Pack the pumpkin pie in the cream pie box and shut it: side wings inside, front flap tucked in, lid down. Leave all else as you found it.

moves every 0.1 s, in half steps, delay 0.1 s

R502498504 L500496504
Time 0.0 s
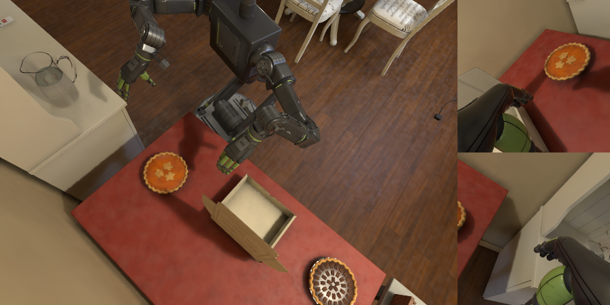C565 R431702401500600500419500441096t515488623i521606624m504606625r487607622l472604602e427676486 L524708339500600500581500559096t515512623i521394624m504394625r487393622l472396602e597710368

R510494528498512494500e495484518 L487492536505488502500
R526492565494528485500e485472541 L468486586514472503500
R528490575494530485500e486468548 L465484596516470502500
R519492555495522489500e492476532 L477488569513478501500e517430499
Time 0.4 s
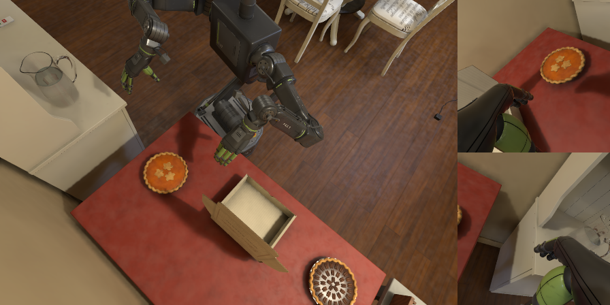C565 R435701411507600496411504454096t515488623i521606624m504606625r487607622l472604602e424671493 L518706352498600508571496571096t515512623i521394624m504394625r487393622l472396602e599700367

R514496533499516492500e498482520 L484494544512484502500e489478494
R511498526499514492500e499482518 L484494533510486502500
R510496528499514492500e500478520 L480494535507486501500
R509494531499512492500e499480522 L482492538506486499500
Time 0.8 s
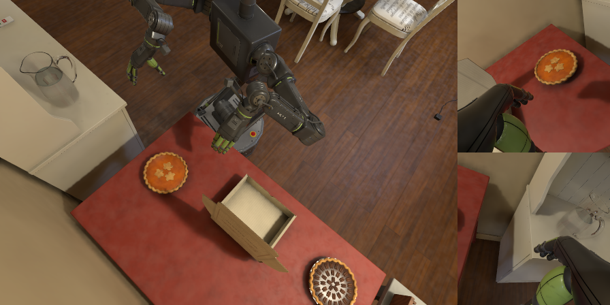C565 R438700417512599492407509465096t515488623i521606624m504606625r487607622l472604602e424667498 L515705361496599514562491578096t515512623i521394624m504394625r487393622l472396602e593700364

R511494535497516493500e500478524 L479490546509484500500
R513494545495522489500e499474533 L471490563513478501500e433496477
R515492555494528485500e499470544 L461488576516472502500e440460478
R509492557495532483500e498478545 L455486578518468501500e445438483
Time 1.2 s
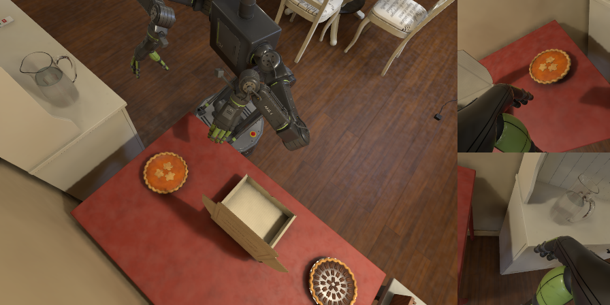C565 R441699426519597486403515479096t515488623i521606624m504606625r487607622l472604602e423662506 L508703374492597522549484586096t515512623i521394624m504394625r487393622l472396602e579698359

R503492553494534481500e495492539 L452486580520466502500e439432485
R497492547494536481500e495494539 L447486580520462502500e426434491
R490492543494538481500e500484546 L441486580522460501500e411438497
R485492541493540479500e501488548 L437486580523458503500e410436504
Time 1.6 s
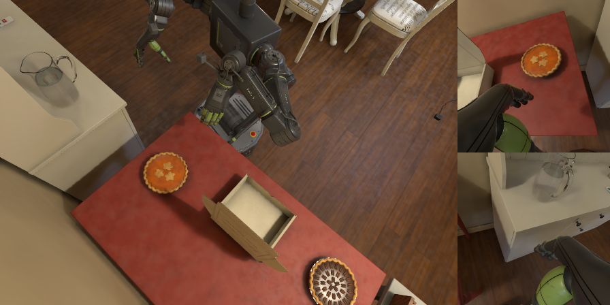C565 R441698436527593475404529505096t515488623i521606624m504606625r487607622l472604602e423659516 L496700391484593533524471593096t515512623i521394624m504394625r487393622l472396602e562684356

R485492541490542478500 L433486577523458503500e417432514
R485492541491542480500 L429486572523458503500e428428520
R484490539493542479500 L426486565523456503500e434426529
R485492535493540479500 L423488559523456503500e442424536
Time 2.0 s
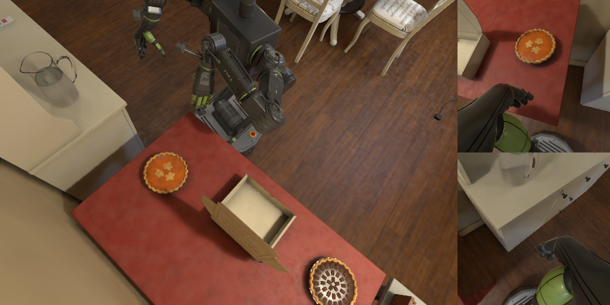C565 R438696444531586459417545532096t515488623i521606624m504606625r487607622l472604602e422660525 L480698407470586541495455589096t515512623i521394624m504394625r487393622l472396602e545668361

R485492535491540480500 L421488554523458503500e443434540
R487494534491540480500 L419486548523458503500e435460537
R485494531493540479500 L416488543523458503500e428482536
R488494523494534481500 L427492534519464503500
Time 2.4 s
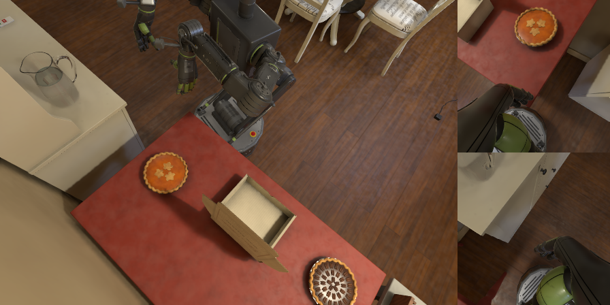C565 R435695450530579446435558549096t515488623i521606624m504606625r487607622l472604602e422662533 L464695417457579544471442576096t515512623i521394624m504394625r487393622l472396602e535659368

R495496513496518491500 L462496519510482502500
R502496504499506498500 L493496505503496503500
L506496498
hold
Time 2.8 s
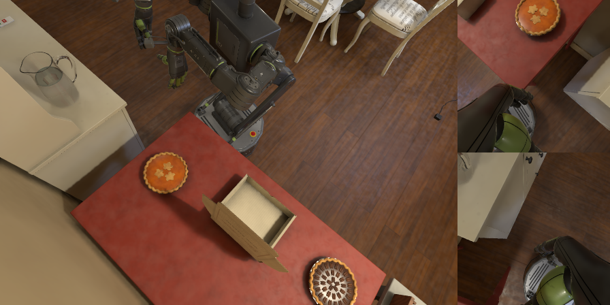C565 R433694452528575440446563555096t515488623i521606624m504606625r487607622l472604602e422663537 L456694421451576543463437568096t515512623i521394624m504394625r487393622l472396602e527658372

hold
hold
L503498503
hold
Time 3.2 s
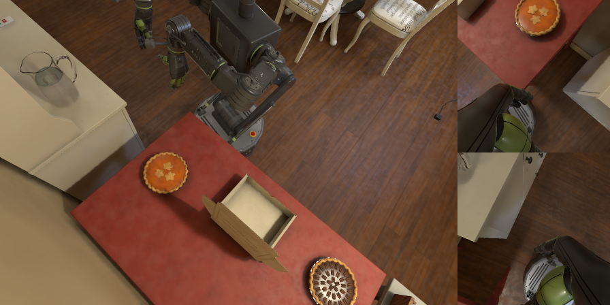C565 R433694452528576441446563555096t515488623i521606624m504606625r487607622l472604602e422663536 L456694421451576544463437568096t515512623i521394624m504394625r487393622l472396602e527658372

L504496500
hold
hold
R503498501
Lt509495502i501495498m500498500
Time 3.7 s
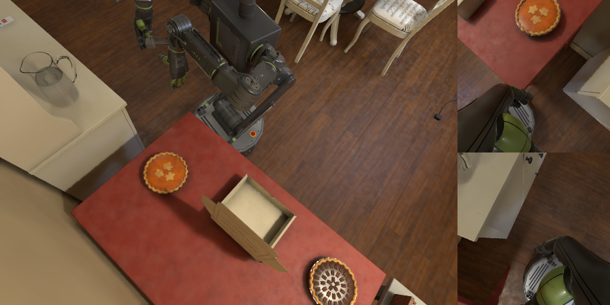C565 R433694452528576441445563555096t515488623i521606624m504606625r487607622l472604602e422663537 L456694421451576544463437568096t515512623i521394624m504394625r487393622l472396602e527658372

Lt535472501i504485493m500486498r499494498l499499499
Lt554440487i509471482m501469490r496480491l494494496
Lt543415466i511467474m501461481r493470483l488487490
Lt519433466i508478480m502469479r492473482l485481482
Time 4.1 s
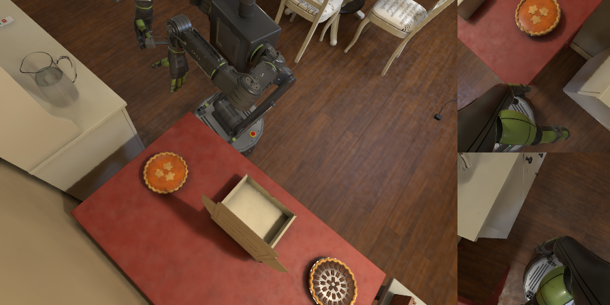C565 R433694452528576441445563555096t515488623i521606624m504606625r487607622l472604602e422663537 L456694421451576544463437568085t564470619i528371612m504369619r485379616l468393601e527658372

Lt498461477m501484485r494481483l487488486
Lt493486492i502495494m501492490r497489488l491495493
Lt495493497l494497495
Lt498496498m500497497r499497496
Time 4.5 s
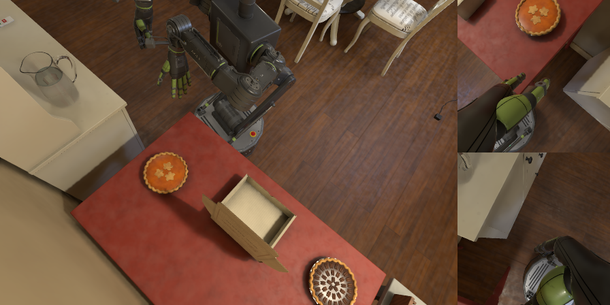C565 R433694452528576441445563555096t515488623i521606624m504606625r487607622l472604602e422663537 L456694421451576544463437568050t570415589i534355595m506344598r478353595l452378584e527658372

Rt509506502i501505498m500502500
Rt535528501i504516492m500513498r499506498l499501499
Rt554560487i509530480m501530490r496520491l494506496
Rt543584466i511534472m501540480r493530483l487513489
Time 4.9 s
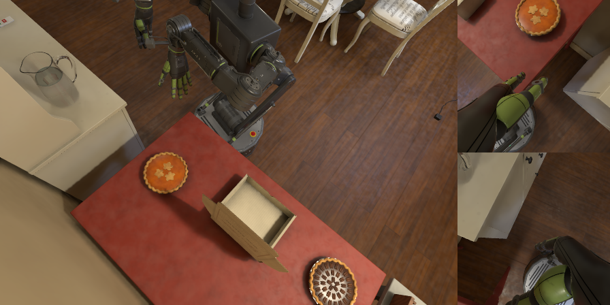C565 R433694452528576441446563555090t552516624i525620617m504622622r486615619l470605602e422664537 L456694421451576544463437568049t569413587i534355595m506343597r477352594l451377583e527658372

Rt520567465i509525477m502532478r492527481l485519482
Rt499540476m501519483r494520481l487513486
Rt497515489i502506492m501508491r496511488l491506492
Rt496508496m500503496l494503494
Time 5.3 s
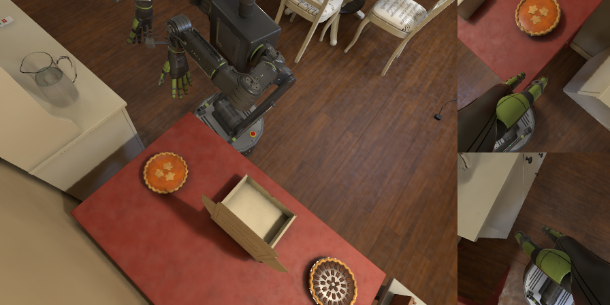C565 R433694452528576441446563555052t573583589i534644596m506656600r478644597l455621586e422664537 L456694421451576544463437568049t569413587i534355595m506343597r477352594l451377583e527658372

Rl497502496
Rt497502500 B501504501
B504511504
B508521508
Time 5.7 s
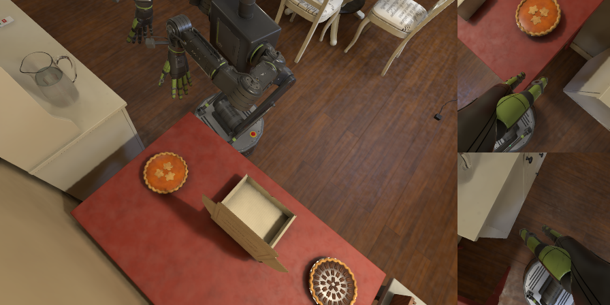C565 R433694450528575440445564555046t569588586i534644595m506654602r477648593l451624582e422663534 L457694420451576543463437569049t569413587i534355595m506343597r477352594l451377583e528658370

B511531511
L503500492 B514540514
B516547517
B518553520
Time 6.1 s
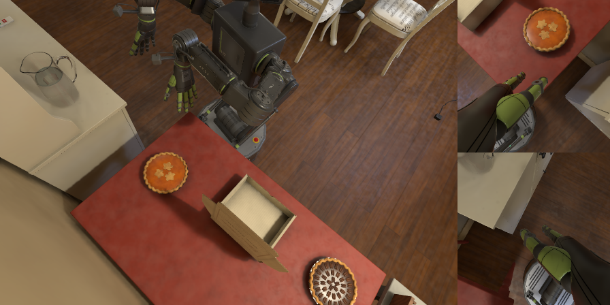C565 R439694432530576442443563553046t569588587i534644595m506654602r477648593l451624582e424663519 L464694402449576542461437567049t569413587i534355595m506343597r477352594l451377583e535658358

B520558521
B521562522
B521563523
B521564523
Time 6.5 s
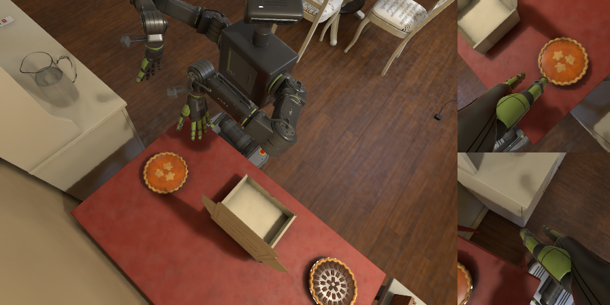C565 R454694395534576444440563549046t569588587i534644595m506654602r477648593l451624582e433663478 L480694367447576538456437564049t569413587i534355595m506343597r477352594l451377583e556658327

B521563523
B521560522
B520555520
B518551518
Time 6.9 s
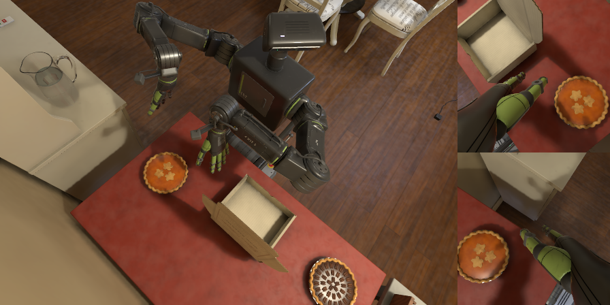C565 R469694363538576447436563544046t569588587i534644595m506654602r477648593l451624582e442663445 L497694337444575534452437561049t569413587i534355595m506343597r477352594l451377583e576657302

B515544516
B512537513
B510528510
B507518507
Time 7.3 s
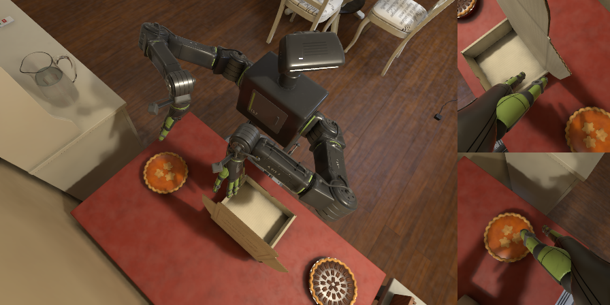C565 R479694345540576448435563542046t569588587i534644596m506654602r477648593l451624582e448663428 L508694320443575532450437559049t569413587i534355595m506343597r477352594l451377583e586657289

B503509504
hold
hold
hold
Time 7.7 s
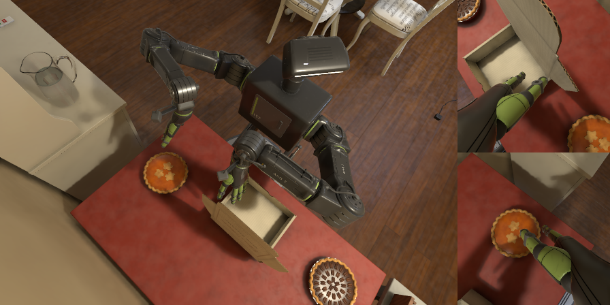C565 R481694342540576448434563541046t569588587i534644595m506654602r477648593l451624582e451664422 L510694317443576531449437558049t569413587i534355595m506343597r477352594l451377583e590657285

hold
hold
hold
hold
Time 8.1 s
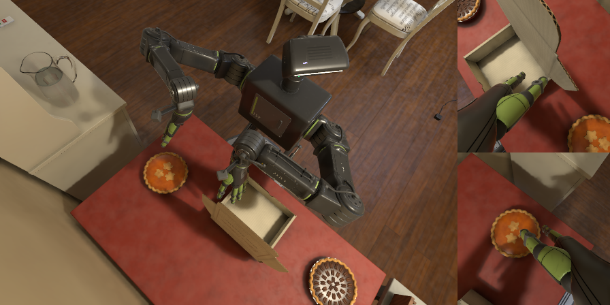C565 R481694342540576448434563541046t569588587i534644595m506654602r477648593l451624582e451663422 L510694317443576531449437558049t569413587i534355595m506343597r477352594l451377583e591658285

R479506522502500495500i500499500m500501499r501497503l501497504 L457506541506500498500i500501501m500502503r500502502l500501501
R456514539507500491500i499491510m500491509r502488513l503489512 L412514578511500495500i499510510m500513513r501512512l502508509e399484544
R445520544508500488500r502487514 L395520589510500493500m500512513e390482559
R448522536507500491500i499494506m500489510r501493508l501495505 L403520577509500496500i499506506m500512511r501506507l502506505e402494560
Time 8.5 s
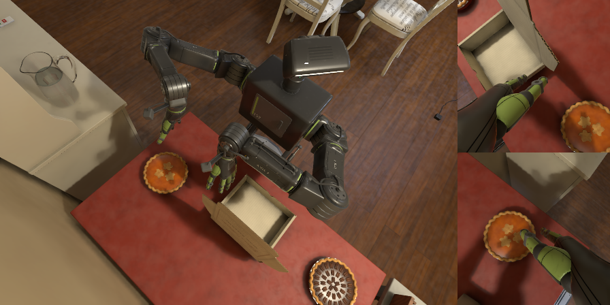C565 R475697347544575451437565543040t569588587i533637604m506649607r478640602l453616590e450666426 L498697327445575536447435555040t569413587i533363604m506351607r478360602l452384591e580656289

R457522525506500493500i499496502r501495504l501497502 L417522560507500497500i500495495m500501501r501502503l499496495
R463522514506500493500i501506493m500499501r500500499l500499501 L429524542508500499500t499499500i501494493m500502502r501504504l499495495
R467524504505500496500t498501500i501505494m500497502r500498501l501497502 L443524520506500499500i500497497m500506504r501507505l499497497
R469526494t497502499i501503497m500494504r501494505l501495504 L453526503i500502501m500510507r501508506l501501500
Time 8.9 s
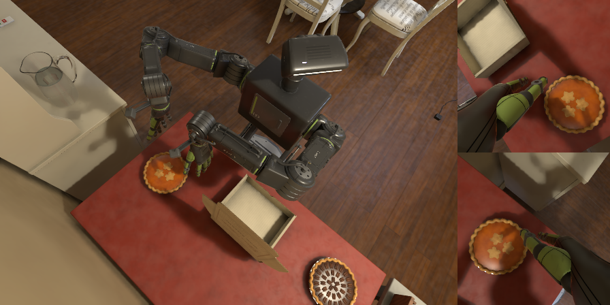C565 R464703352549574454442567546035t568588587i533635606m506642613r479634607l454612594e448673433 L479703340448575541445434551036t569412587i533364605m506359614r479367609l453385593e558659303

R472526486t496503499i500500499 L463528490t499499499i500502501m500509507r501508505l501501501
R474530481500500500500t496503499i500502498m500494504r501494504l501496503 L469530479m500511507r501508505
R475532474t503498501i500501498m500504497r499504497l499504497 L473530473m500509505r501507504l499498497
R472532466 L473532468t498499500i500497496r501507504
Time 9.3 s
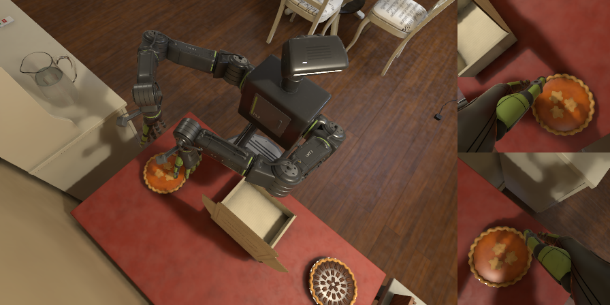C565 R457710348550574455442567546029t565590586i532632608m506636617r480628612l455608597e447676431 L471710336448575541445434550025t567411586i532369610m506372623r480377616l454388595e553664305

R474534459l499504497 L474536461t501501500i500499498m500486491r499490493l500500499
R477534458m500502499e498504466 L480536459i500499498l500500499
R488520472 L491520474i500499498l500500499
R499504492 L499504492l500500499
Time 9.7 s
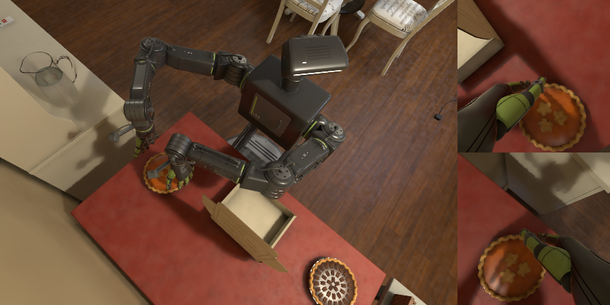C565 R452717340550574455442567546033t569588587i532631610m506641614r479633609l454612594e447677424 L465717328447574541445433550032t568412586i532371611m506359614r479368609l455391597e551669305

Li500498497
Li500498497l500500499
Li500498497l499496496
Li500498497
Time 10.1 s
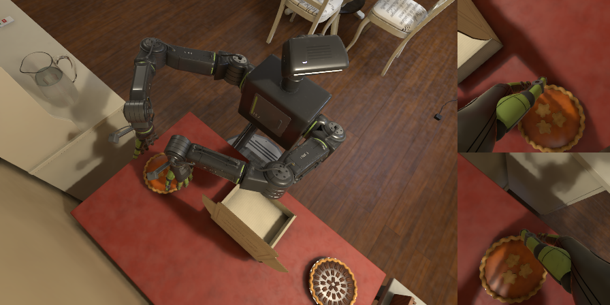C565 R452717340549574455442567546033t569588587i532631610m506641614r479633609l454612594e447677425 L465717329447574541445433550032t568412586i532372612m506359614r479367609l455393599e550669305

R504496498 Li501498497
L504498500i501498497
Ll500499499
L504496498i500498497
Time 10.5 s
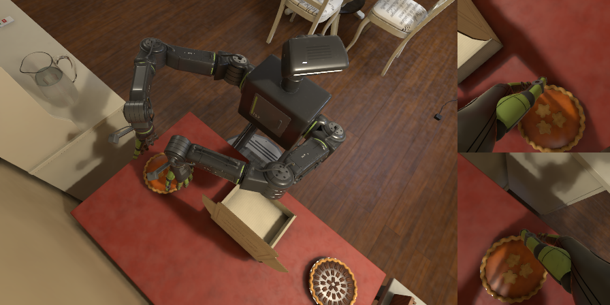C565 R452717340549574455442567546033t569588587i532631610m506641614r479633609l454612594e447677424 L466717328447574541445433550031t568412586i532373613m506359614r479367609l455392599e551669305

Li500498497l500499499
Li500498497l498496496
R501514497 L505514502i500498497l498495495
R498542494 L506540504i500498497
R496558495 L505554502502500499500i501494494e498522494
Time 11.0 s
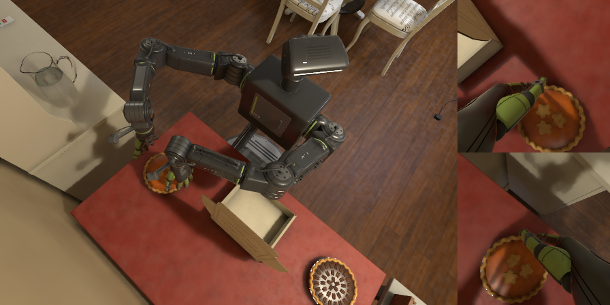C565 R452720339549574455442567546033t569588587i532631610m506641614r479633609l454612594e446679424 L466719329447575541445433550030t568412586i531374614m506359614r479367609l454391598e551671304

R497552497 L503550503i500498497l500499499e498526494
R501540497 L503538503i501494494e498530494
R504530498 L503530503i500498497l500499499e496532495
R504518500 L503518501i500498497l499496496e497526497
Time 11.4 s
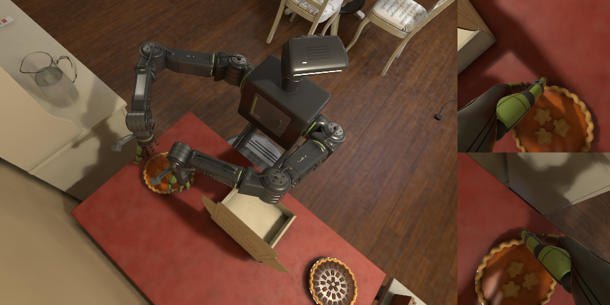C565 R451730339549574455442567546033t569588587i532631610m506641614r479633609l454612594e446682424 L466729329448574541445433550031t568412586i531374613m506359614r479367609l455392599e550676303

Li500498497e498508501
L503500501i501498497
Li501494494l500499499
R504496498 Li500498497l500499499
